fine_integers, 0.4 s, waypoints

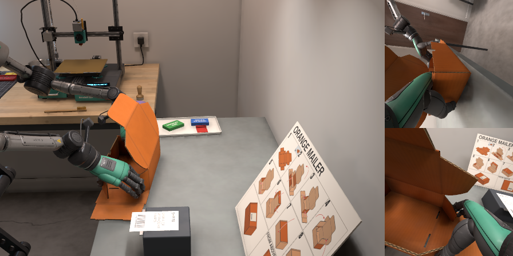R 533 -135 900, 7 40 -91, 98 -18 0, 96, tips 14 -18 120, 21 102 125, 4 102 126, -12 97 121, -28 97 105. L 579 111 884, 64 -17 -75, 19 98 -5, 6, tips 15 -30 124, 21 -52 124, 4 -51 126, -12 -51 121, -27 -51 110. Base. Camera 691 -1222 1571, 4 91 -41, 100 -4 -1
53256,-13543,89995,-21782,-18180,-4653,9600,1429,-1784,11971,2056,10238,12502,421,10237,12560,-1234,9713,12146,-2819,9731,10544,57932,11085,88438,2093,24151,-1528,585,1518,-3030,12418,2073,-5173,12446,413,-5056,12614,-1209,-5130,12115,-2742,-5083,10985,0,0,0

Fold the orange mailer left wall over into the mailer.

53285,-13534,89902,-21786,-18181,-4614,9600,1565,-1751,12032,2089,10130,12600,418,10175,12578,-1243,9772,12152,-2821,9735,10541,57864,11095,87959,2074,23658,-1548,0,1452,-3928,12185,2068,-5089,12415,438,-4696,12438,-1289,-5016,12063,-2641,-4884,10885,1,5,4
